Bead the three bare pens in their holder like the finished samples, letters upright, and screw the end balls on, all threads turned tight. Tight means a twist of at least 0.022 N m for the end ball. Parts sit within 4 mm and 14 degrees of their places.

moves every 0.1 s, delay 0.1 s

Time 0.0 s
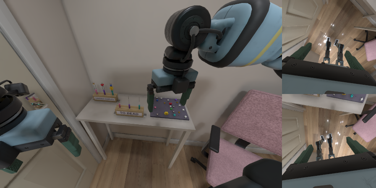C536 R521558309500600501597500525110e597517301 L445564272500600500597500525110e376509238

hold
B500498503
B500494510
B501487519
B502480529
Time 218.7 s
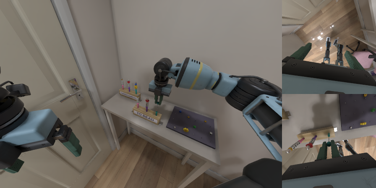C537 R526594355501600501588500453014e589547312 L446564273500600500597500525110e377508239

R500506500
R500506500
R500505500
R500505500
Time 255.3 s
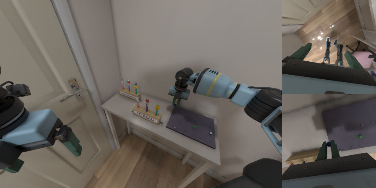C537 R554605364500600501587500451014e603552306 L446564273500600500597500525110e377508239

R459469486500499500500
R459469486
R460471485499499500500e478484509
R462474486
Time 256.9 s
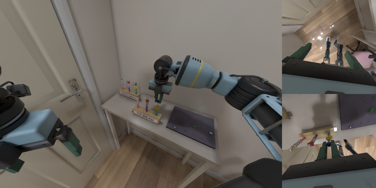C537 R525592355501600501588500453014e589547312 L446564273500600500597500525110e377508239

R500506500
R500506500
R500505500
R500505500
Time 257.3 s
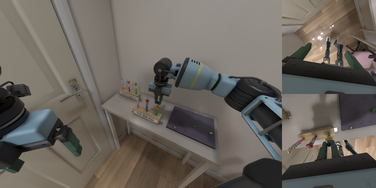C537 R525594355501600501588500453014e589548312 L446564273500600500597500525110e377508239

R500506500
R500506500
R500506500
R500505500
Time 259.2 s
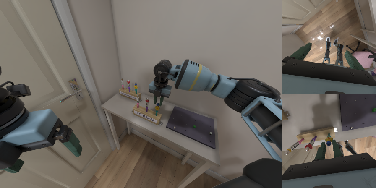C537 R526593355500600501588500453023e589548312 L446564273500600500597500525110e377508239

R514487492500503500500
R522507488500505500500
R528528484500506500500
R531540482500507500500
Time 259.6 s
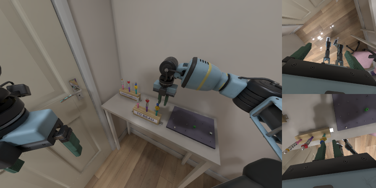C537 R534596350501600501585500447023e599550309 L446564273500600500597500525110e377508239

R531540482499507500500
R531540482499507500500
R530539482500506500500
R526535485500505500500
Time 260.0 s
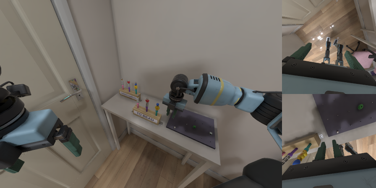C537 R547613342501600501579500439023e612556300 L446564273500600500597500525110e377508239

R520528489500504500500
R512522494500503500500
R505518497
R502511499
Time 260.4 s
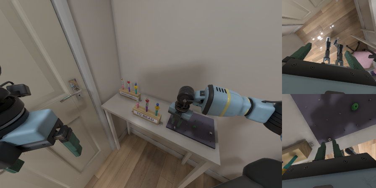C537 R553623338500600501576500436023e617560296 L446564273500600500597500525110e377508239

hold
R500500500
hold
R499501500500500500497
R499506500
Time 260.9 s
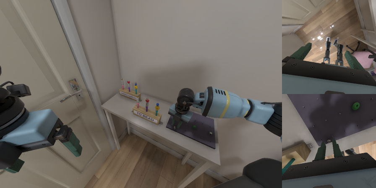C537 R553624338500600501576500436022e617560296 L446564273500600500597500525110e377508239

R500512500
R500515500e498503501
R500514500e499501501
R500508500
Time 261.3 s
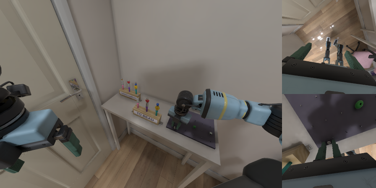C537 R553630338501600501577500436020e616561296 L446564273500600500597500525110e377508239

hold
hold
hold
R500500500500500500496
hold
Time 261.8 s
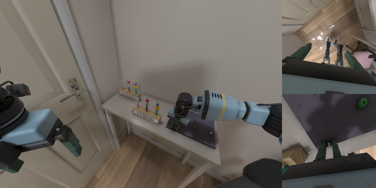C537 R553631338500600501577500436019e616561296 L446564273500600500597500525110e377508239

R500500500500500500496
R500500500500500500496
hold
R500500500500500500497
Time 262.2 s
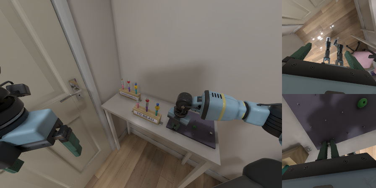C537 R553631338500600501577500436012e616561296 L446564273500600500597500525110e377508239

hold
R500500500500500500497
R500495500
R500485500
R498475502500497500500
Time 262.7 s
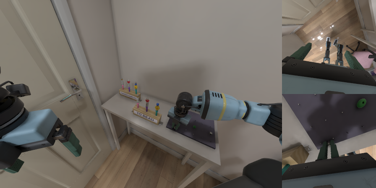C537 R553628338501600501576500436011e616560296 L446564273500600500597500525110e377508239

R493470504500491500500
R487468507500482500500
R481465511500471500500
R477463514500463500500
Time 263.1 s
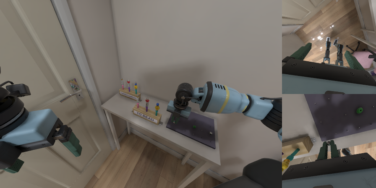C537 R548614341500600501591501458011e613556299 L446564273500600500597500525110e377508239

R475463514499460500500
R474462515499459500500
R474462515500459499500e473481516
R474462515501459500500
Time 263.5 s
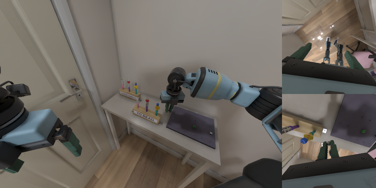C537 R537597348500600500599500517011e602550307 L446564273500600500597500525110e377508239

R474463515501459500500
R477471514500462500500
R481484511500470500500
R487499507500479500500
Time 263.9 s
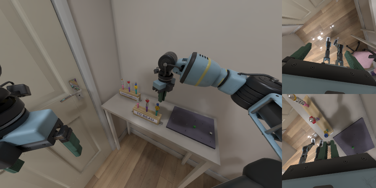C537 R527585354500600501576499565011e591544312 L446564273500600500597500525110e377508239

R494511504
R498515502501498500500
R500509500
hold
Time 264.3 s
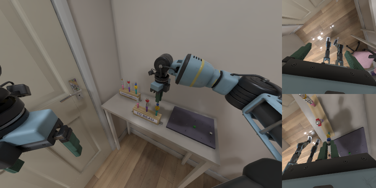C537 R526590355500600501570499572011e589546312 L446564273500600500597500525110e377508239

R500500500500500500500
hold
hold
R500501500
R500503500
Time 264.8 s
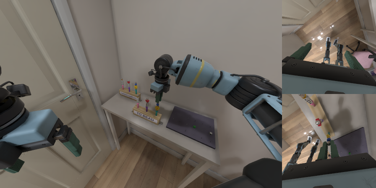C537 R526590355500600501570499572011e589546312 L446564273500600500597500525110e377508239

R500505500
R500505500
R500503500
R500503500
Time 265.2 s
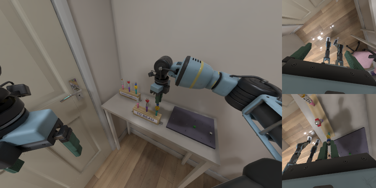C537 R525592355500600501570499572011e589547312 L446564273500600500597500525110e377508239

R500503500
R500503500
R500500500
hold
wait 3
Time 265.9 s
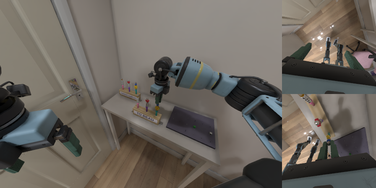C537 R525592355500600501570499572011e589547312 L446564273500600500597500525110e377508239

hold
R500500500500523500500
R500500500500546500500
R500500500500554500500
R499500500500555500500
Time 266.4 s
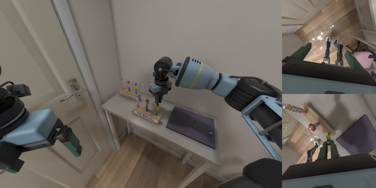C537 R526592355501600501599499517011e589548312 L446564273500600500597500525110e377508239

R499500500500556500500
R500500500500556500500
R500500500500555501500
R500500500500555501500
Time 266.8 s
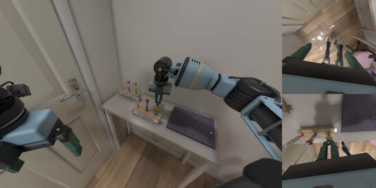C537 R525592355500600501585500447011e589549312 L446564273500600500597500525110e377508239

R500500500500555500500e500498500
R500501501500555500500
R499501501500555500500
R500501500500556500500
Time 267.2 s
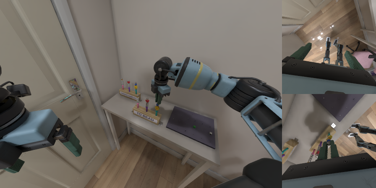C537 R525592355500600501519501402011e589549312 L446564273500600500597500525110e377508239

R500501500500555500500
R500501500500555500500
R500501500500556500500
R500501501500555500500
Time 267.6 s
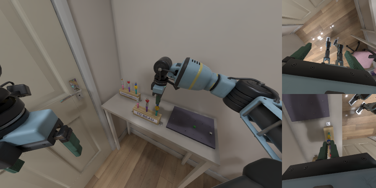C537 R525592355500600501441501419011e588549313 L446564273500600500597500525110e377508239

R500501501500555500500e502498499
R500501500500555500500
R501501500500556500500
R500501500500556500500
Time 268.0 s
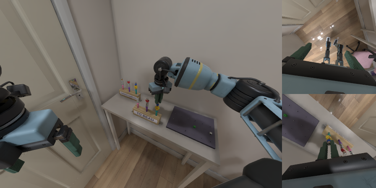C537 R525592355500600501401500488011e589549313 L446564273500600500597500525110e377508239

R500501500500556500500
R500501500500555500500
R500501500500555500500
R500501500500555500500
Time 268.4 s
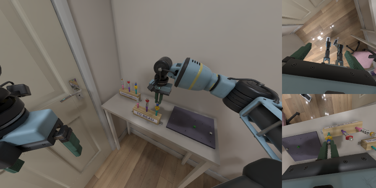C537 R525592355501600501424500565011e589550312 L446564273500600500597500525110e377508239

R500501500500555500500
R500501500500556500500
R500501500500556500500
R500501500500551500500e502499499
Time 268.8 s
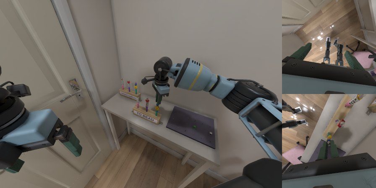C537 R525592355501600501496499600011e588551313 L446564273500600500597500525110e377508239

R500501500500532500500
R500501500500512500500
hold
hold
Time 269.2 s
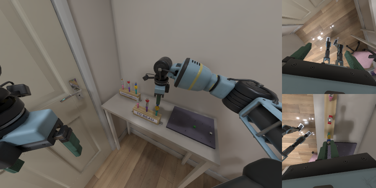C537 R525592355501600501525499597011e588550313 L446564273500600500597500525110e377508239

R500501500500500500507
hold
hold
hold
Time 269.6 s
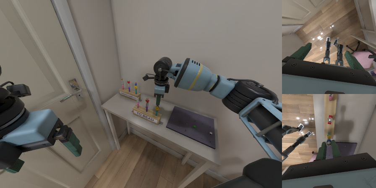C537 R525593355501600501525499597018e588551312 L446564273500600500597500525110e377508239

R500500500500496500500
R500500500500477500500
R500500500500456500500
R500500500500446500500
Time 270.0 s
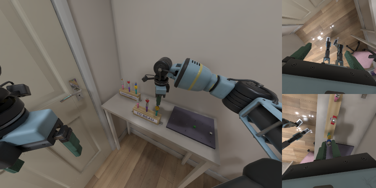C537 R525593355501600501492499600018e589551312 L446564273500600500597500525110e377508239

R500500500500444500500
R500500500500444500500
R500500501500444500500
R500500501500444500500
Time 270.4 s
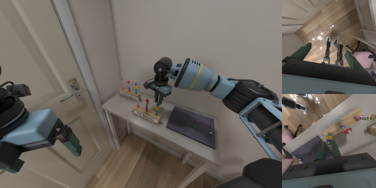C537 R526593355501600501421500562018e589550312 L446564273500600500597500525110e377508239

R500500500500444500500e501496500
R500500500500444500500
R500499500500444500500
R500499500500444500500
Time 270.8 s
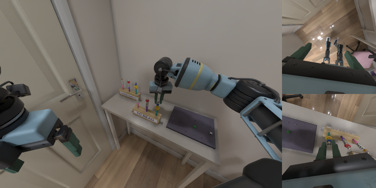C537 R526593355500600501401501483018e589549312 L446564273500600500597500525110e377508239

R500500500500444500500
R500500500500444500500
R500500500500444500500
R499500500500444500500
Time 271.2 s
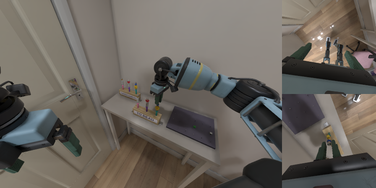C537 R525592355500600501446501416018e589549312 L446564273500600500597500525110e377508239

R499500500500444500500e500496500
R500500500500444500500
R501500500500444500500
R500501500500444500500
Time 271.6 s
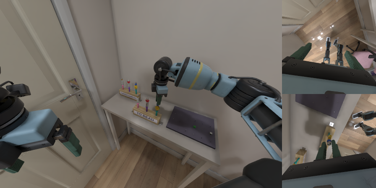C537 R525592355500600501526501404018e589548312 L446564273500600500597500525110e377508239

R500500500500444500500
R500500500500444500500
R500500500500444500500
R500500500500444500500
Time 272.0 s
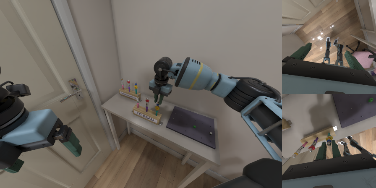C537 R525593355500600501589500455018e589549312 L446564273500600500597500525110e377508239

R500500500500444500500e500496500
R500500500500444500500
R500500500500444500500
R500500500500444499500
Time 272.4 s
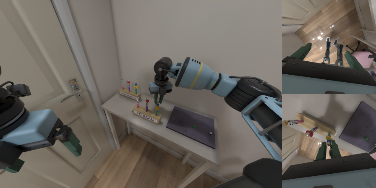C537 R525593355500600501593500536018e589548312 L446564273500600500597500525110e377508239

R500500500500448499500
R500500500500467500500
R500500500
R500500500500498500500
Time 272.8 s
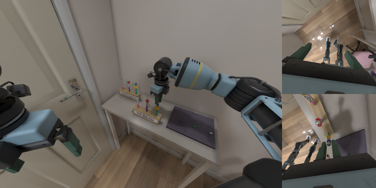C537 R525593355500600501565499576018e589548312 L446564273500600500597500525110e377508239

hold
hold
R500500500500500500496
hold
R500500500500500500496
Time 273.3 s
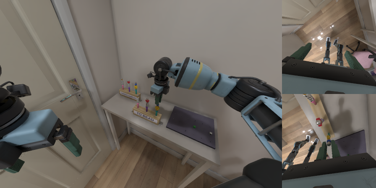C537 R525593355501600501565499576014e589548312 L446564273500600500597500525110e377508239

hold
R500500500500501500497
hold
R500500500500504500500
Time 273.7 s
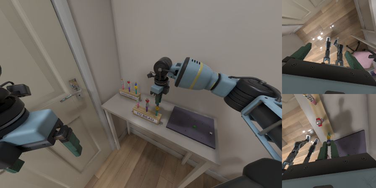C537 R525593355501600501565499576011e589548312 L446564273500600500597500525110e377508239

R500500500500523500500
R500500500500544500500
R500500500500553500500
R500500500500555500500e502498499
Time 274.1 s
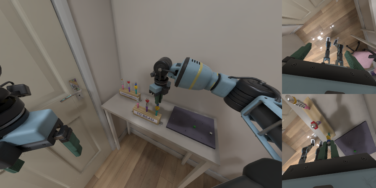C537 R525593355501600501591499541011e589549312 L446564273500600500597500525110e377508239

R500500500500556500500
R500500500500557500500
R500500500500556501500
R500500500500556501500
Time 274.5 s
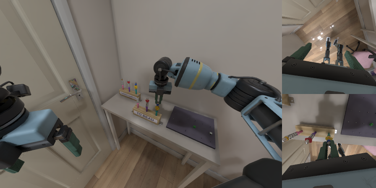C537 R525593355501600501592500460011e589548312 L446564273500600500597500525110e377508239

R500500500500556500500
R499500500500555500500
R499500500500556500500
R500500500500556500500
